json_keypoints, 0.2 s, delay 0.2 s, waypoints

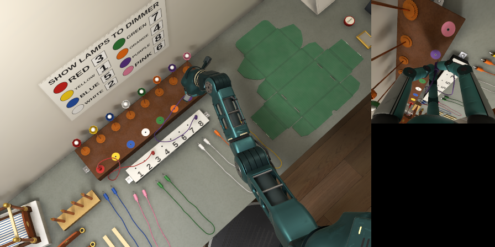R 562 -391 889, 20 10 -98, -84 53 -12, 3, tips 0 -5 152, 16 9 151, -6 3 151. Base. Camera 352 89 2211, 13 -27 -96, -91 -41 0
{"arm": {"points": [538.8, -402.7, 1006.3, 572.3, -397.2, 890.6, 552.6, -384.7, 887.9], "thumb": [0.0, -4.6, 151.6], "index": [16.1, 9.3, 151.1], "middle": [-6.0, 3.5, 151.2]}, "base": [0.0, 0.0, 0.000]}

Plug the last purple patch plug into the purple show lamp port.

{"arm": {"points": [541.9, -411.0, 994.6, 589.6, -413.3, 881.6, 547.6, -383.6, 875.1], "thumb": [0.0, 21.4, 132.6], "index": [-13.9, -8.2, 128.1], "middle": [24.5, -14.0, 123.7]}, "base": [0.3, 0.0, 0.000]}
